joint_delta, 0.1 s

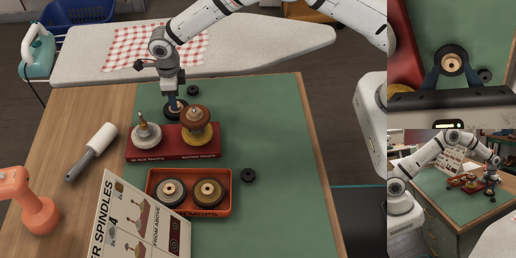R joints 8 53 74 -1 53 -8, 715 -92 66, 0 -1 -100, 1 -100 1, 52. Torso joints 600. Base. Camera 542 739 903, 10 -64 -76, -99 -3 -10

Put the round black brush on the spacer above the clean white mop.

R500512502500486500500 B500500500
